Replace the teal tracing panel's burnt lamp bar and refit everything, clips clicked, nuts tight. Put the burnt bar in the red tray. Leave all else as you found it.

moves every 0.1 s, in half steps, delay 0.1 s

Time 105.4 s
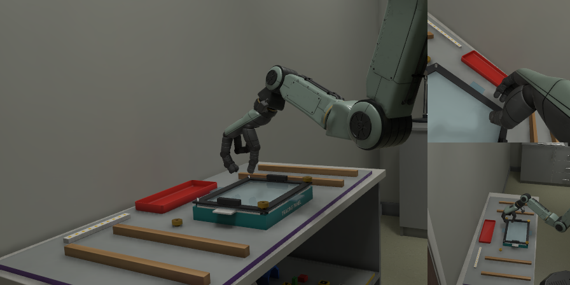C509 R517568575500600500416500554034t520529649i531582650m508583650r487548580e582533487

B456500501
B450500500
B448500501
B448500500
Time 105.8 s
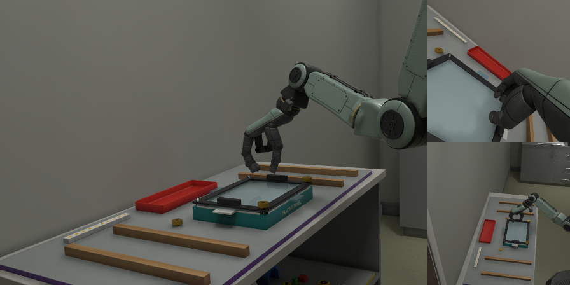C509 R533567569500600501416500553034t520529649i531582650m508583650r487548580e599532484

B452500500
B460500500
B471500501
B483500501
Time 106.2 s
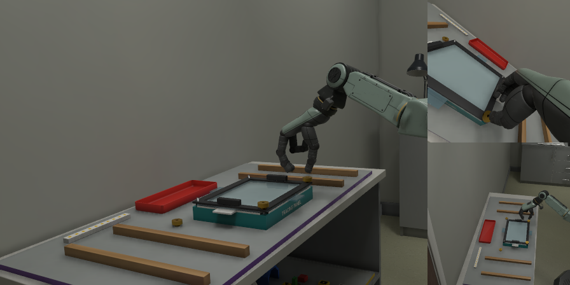C509 R556568569499600499416500554034t520529649i531582650m508583650r487548580e620533478

hold
hold
hold
hold
